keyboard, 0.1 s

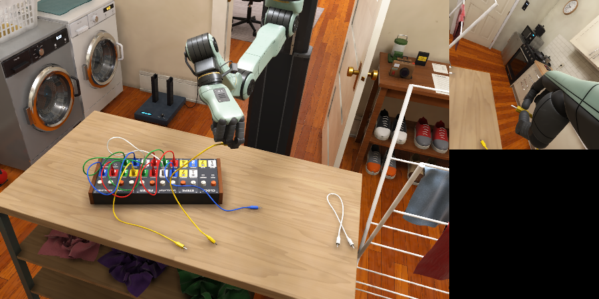R 43 636 855, -1 99 -15, 50 -12 -86, 0, tips 23 44 128, 26 67 131, 8 55 74, -14 52 66. Base. Camera 993, 4 60 80, 100 -6 0

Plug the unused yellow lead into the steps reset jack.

> a14 f18 w14 q2 j2
